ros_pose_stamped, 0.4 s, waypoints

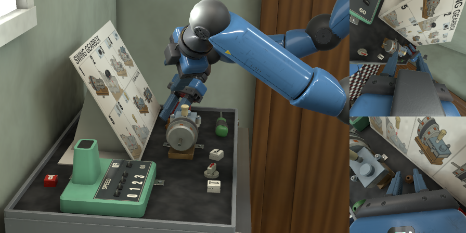R 708 -138 33, 38 59 -71, 84 -55 0, 31. L 648 130 238, 40 -63 -67, 36 -57 74, 52. Base. Camera 428 1333 596, 17 -92 -35, -98 -18 2
right_pose: {position: {x: 0.7079, y: -0.1376, z: 0.0331}, orientation: {x: -0.813, y: -0.441, z: -0.333, w: 0.182}}
right_gripper: {position: 0.0312}
left_pose: {position: {x: 0.6477, y: 0.1296, z: 0.2383}, orientation: {x: 0.877, y: 0.255, z: 0.115, w: 0.390}}
left_gripper: {position: 0.0520}
base: {forward: 0.0000, left: 0.0000, turn_left: 0.000}

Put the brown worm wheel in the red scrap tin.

right_pose: {position: {x: 0.7082, y: -0.1376, z: 0.0327}, orientation: {x: -0.813, y: -0.441, z: -0.333, w: 0.182}}
right_gripper: {position: 0.0002}
base: {forward: 0.0000, left: 0.0001, turn_left: 0.000}
